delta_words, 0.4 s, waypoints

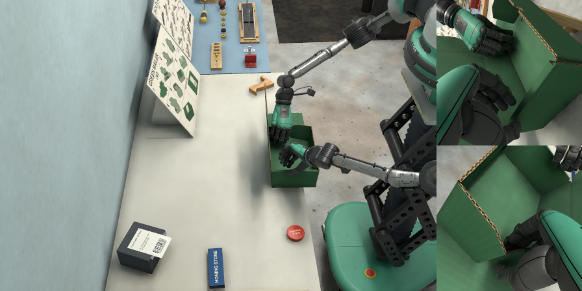R 199 1262 1350, -14 99 -1, -1 -1 -100, 10, tips 16 32 124, 21 58 125, 4 57 124, -12 56 122, -27 55 109. L 198 1197 1129, -55 83 3, -3 1 -100, 20, tips 13 -30 122, 20 -65 124, 4 -66 124, -12 -67 121, -28 -68 110. Base. Camera 2085, -3 69 72, 100 4 0

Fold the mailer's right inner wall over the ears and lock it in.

R right 10 up 50 tipaway 1 open 52t499473500i500529501m500528501r500530500l499534500 L right 10 up 30 away 40 tipright 13 open 44t501524503i501479502m500479501r500480501l500480500 B500500500
